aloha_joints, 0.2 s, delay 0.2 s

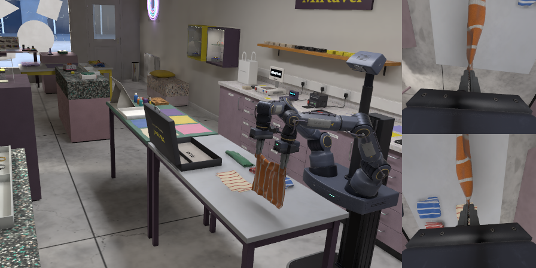R joints -6 49 41 51 -49 97 -55, 584 -72 1117, 7 0 -100, 100 0 7, 2. L joints -9 41 19 54 -33 90 -66, 585 130 1117, 7 0 -100, -100 0 -7, 2. Torso joints 518. Base. Camera 1660 1432 1774, -43 -85 -30, -90 43 4
[-0.150, 0.724, 0.337, 0.946, -0.571, 1.577, -1.153, 0.02, -0.107, 0.863, 0.724, 0.882, -0.851, 1.694, -0.954, 0.02, 0.518, 0.000, 0.000, 0.000]

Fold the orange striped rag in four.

[-0.110, 0.717, 0.384, 1.009, -0.590, 1.546, -1.127, 0.00, -0.078, 0.846, 0.726, 0.962, -0.842, 1.645, -0.925, 0.03, 0.517, 0.000, 0.000, 0.000]
